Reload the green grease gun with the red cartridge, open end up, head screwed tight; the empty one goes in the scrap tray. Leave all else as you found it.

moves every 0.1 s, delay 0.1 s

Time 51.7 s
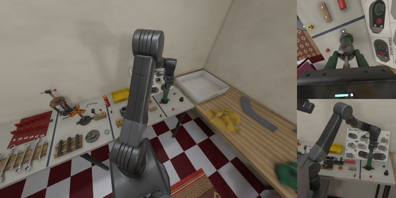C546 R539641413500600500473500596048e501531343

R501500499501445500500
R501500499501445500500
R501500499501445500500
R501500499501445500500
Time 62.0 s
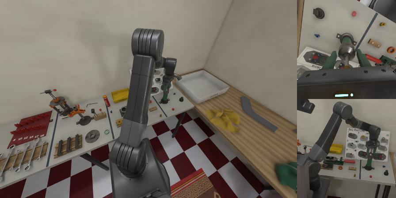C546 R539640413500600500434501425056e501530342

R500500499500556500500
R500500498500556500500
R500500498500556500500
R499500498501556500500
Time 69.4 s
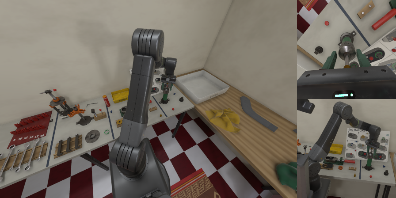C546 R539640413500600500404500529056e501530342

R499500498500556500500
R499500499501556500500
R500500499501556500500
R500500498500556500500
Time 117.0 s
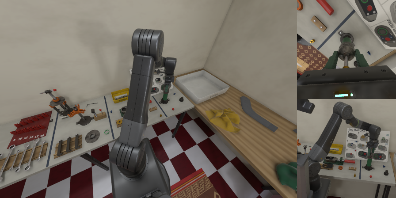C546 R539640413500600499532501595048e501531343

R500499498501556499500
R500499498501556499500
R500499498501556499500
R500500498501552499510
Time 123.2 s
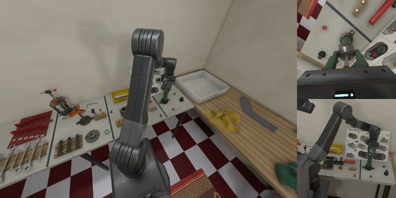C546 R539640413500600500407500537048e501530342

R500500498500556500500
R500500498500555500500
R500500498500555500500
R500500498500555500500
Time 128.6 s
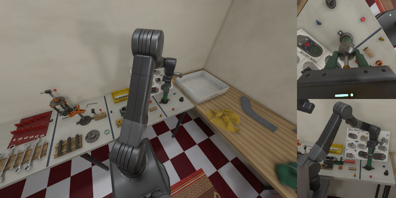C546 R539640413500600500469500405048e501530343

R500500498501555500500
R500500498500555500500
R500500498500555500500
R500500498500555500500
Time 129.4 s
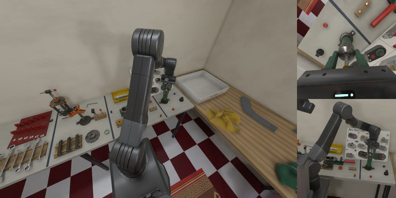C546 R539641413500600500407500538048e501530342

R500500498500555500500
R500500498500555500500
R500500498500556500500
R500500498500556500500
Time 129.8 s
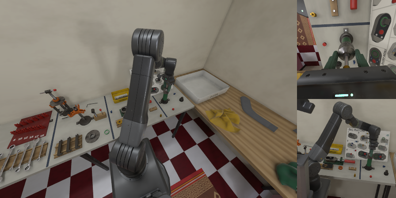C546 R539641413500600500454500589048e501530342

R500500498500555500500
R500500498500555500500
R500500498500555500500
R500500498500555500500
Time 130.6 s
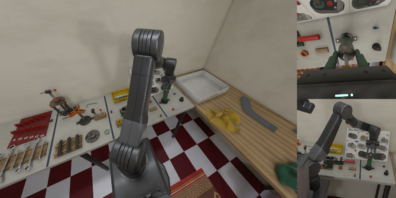C546 R539641413500600500596500529048e501530342

R500500499500533500508
hold
hold
hold
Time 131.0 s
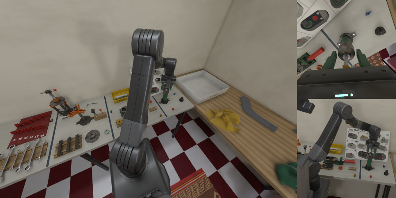C546 R539641413500600500600500490056e501531343

hold
R499500498500496500500
R499500498501478500500
R499500498501457500500
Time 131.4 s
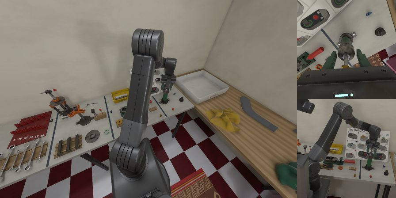C546 R539641413500600500600500497056e501531343

R499500498500447500500
R500500499500445500500
R500500499500444500500
R500500499500444500500
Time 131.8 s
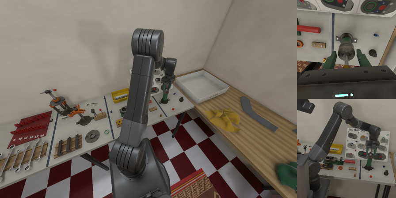C546 R539641413500600500580500559056e501530343

R499500499500445500500
R499500498500445500500
R499500498500445500500
R500500498501445500500
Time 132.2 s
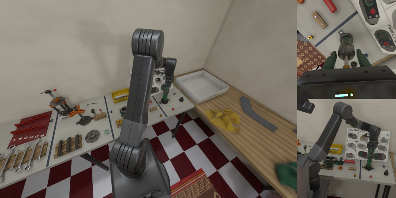C546 R539641413500600500501500600056e501531343

R500500499501445500500
R500500498500445500500
R499500499500444499500
R499500499500444499500
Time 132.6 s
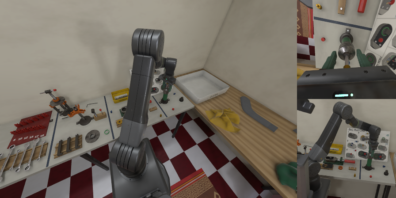C546 R539640413500600500428500569056e501530342

R499500498500445500500
R500500498500445500500
R500501499500445500500
R500500499500445500500
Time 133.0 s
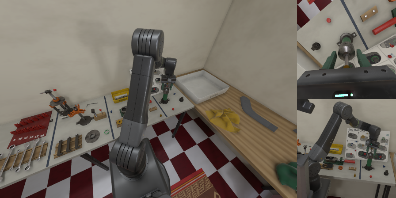C546 R539640413500600500400500494056e501530342

R500500499500445500500
R500500498501445500500
R499500498501444500500
R499500498500444499500
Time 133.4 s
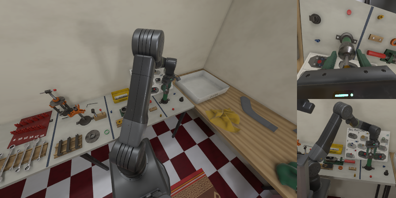C546 R539641413499600500436500423056e501531343

R499501499500445499500
R500501499500449500500
R500500498500467500500
R500500498
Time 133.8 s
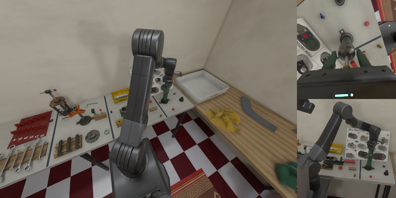C546 R539641413500600500507500400056e501531343

hold
R499500499500500500480
hold
hold
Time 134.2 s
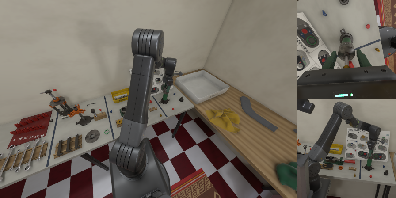C546 R539641413500600500511500401056e501531343

hold
hold
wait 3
R500501499501523500500
R500501499501546500500
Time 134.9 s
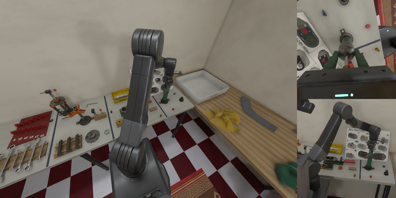C546 R539641413500600500511500401048e501531343

R500501499501555500500
R500501499501555500500
R500501499500555500500
R500501499500555500500
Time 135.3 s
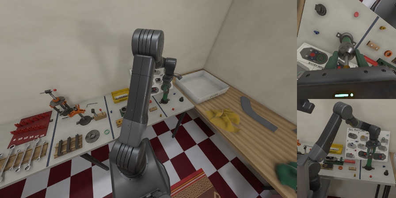C546 R539641413500600500442500419048e501531343

R500501499500555500500
R500501499500556500500
R500501499500556500500
R500501499500555500500
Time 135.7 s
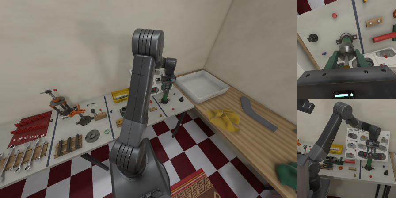C546 R539641413500600500401500487048e501531343

R500501499500555500500
R500501499500555500500
R500501499500555500500
R500501499500555500500
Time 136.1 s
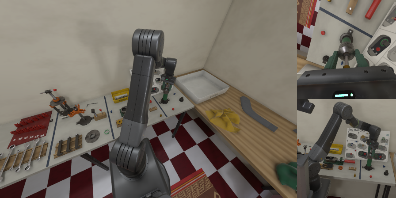C546 R539641413500600500417500555048e501531343

R500501499500556499500
R500501499500556499500
R500501499500555500500
R500501499500555500500
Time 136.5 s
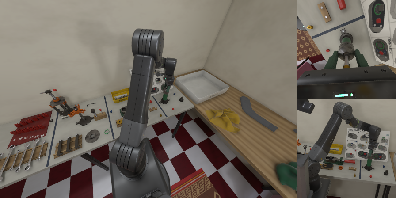C546 R539641413500600500484500599048e501531343

R500501499500555500500
R500501499500555500500
R500501499500556500500
R500501499500556500500
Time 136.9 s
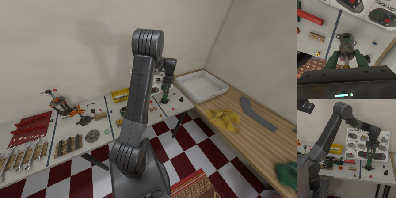C546 R539641413500600500569500573048e501531343

R500501499500555500500
R500501499500551500510
R500501499500533500508
hold
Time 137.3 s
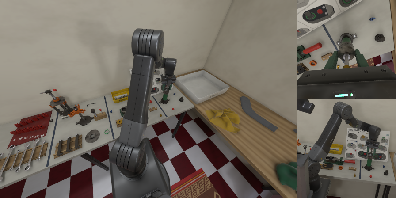C546 R539641413500600500599500510048e501531343

hold
R499500498500496500500
R499499498500477500500
R499499498500457500500
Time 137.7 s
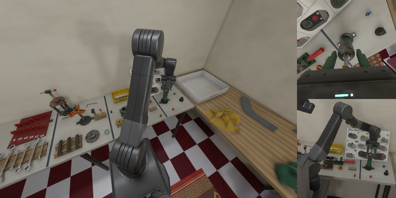C546 R539641413500600500600500492056e501531343

R500500498500447500500
R500500498500445500500
R500500499500444500500
R499500499500444500500
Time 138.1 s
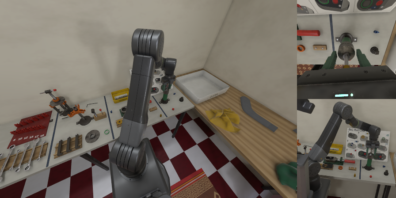C546 R539641413500600500580500559056e501531343

R499500499500445500500
R499500498500445500500
R500500498500445500500
R500501498500445500500
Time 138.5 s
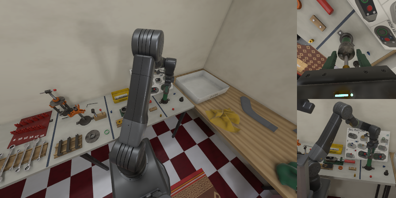C546 R539641413500600500511500599056e501531343

R500500499500445500500
R499500499500444500500
R499500499500444500500
R500500498500445500500
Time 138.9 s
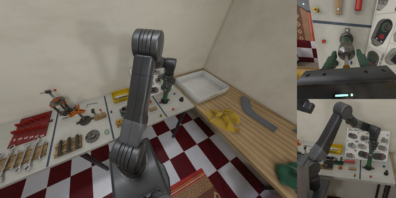C546 R539641413500600500435500576056e501531343

R500500498500445500500
R500500498500445500500
R499501499500445500500
R499501499500445500500
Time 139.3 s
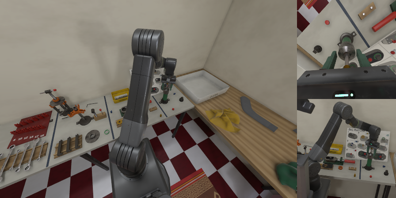C546 R539641413500600500400500504056e501531343

R499500499500445500500
R500500498501444500500
R500500498501444500500
R500500498500445500500
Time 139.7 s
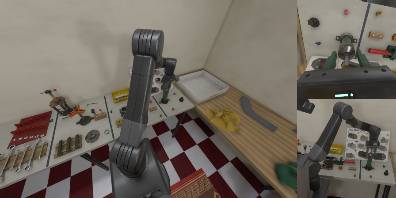C546 R539641413500600500429500430056e501531343

R499500499500445499500
R499501499500448500500
R499500498500467500500
R500500498
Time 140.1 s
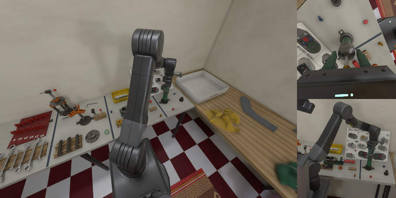C546 R539641413500600500492500400056e501531343

hold
R500501499501500500481
hold
hold
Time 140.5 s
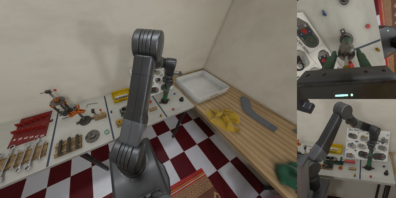C546 R539641413500600500511500401056e501531343

hold
hold
hold
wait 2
R499500499500522500500
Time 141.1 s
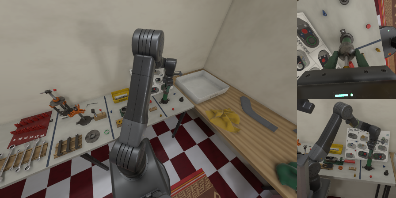C546 R539641413500600500511500401048e501531343

R499500499500544500500
R499500499500552500500
R499500499500552500500
R499500499500552500500
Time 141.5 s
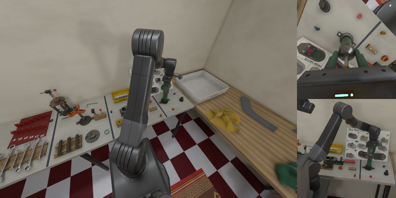C546 R539641413500600500453500412048e501531343

R500500499500553501500
R500500499500553501500
R500500499500553501500
R500500499500553501500
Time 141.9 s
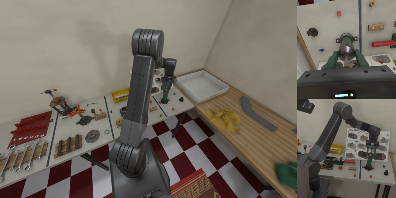C546 R539641413500600500408500461048e501531343

R500500499500553501500
R500500499500553501500
R500500499500553501500
R500500499501552501500
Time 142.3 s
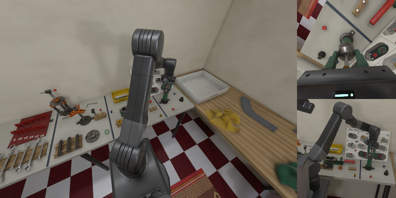C546 R539641413500600500411500546048e501531343

R500500499501552500500
R500501499501553500500
R500501499501553500500
R500501499501553500500
